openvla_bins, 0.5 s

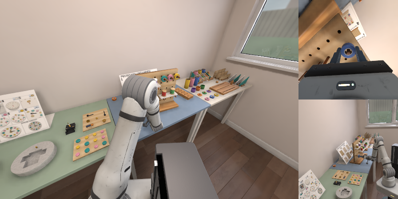R -41 38 800, -39 -56 73, -79 -21 -58, 44. Base. Head -93 35. Camera 616, 0 -82 -57

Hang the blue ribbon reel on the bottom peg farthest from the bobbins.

122 123 141 128 128 128 79 128 128 128 128 128
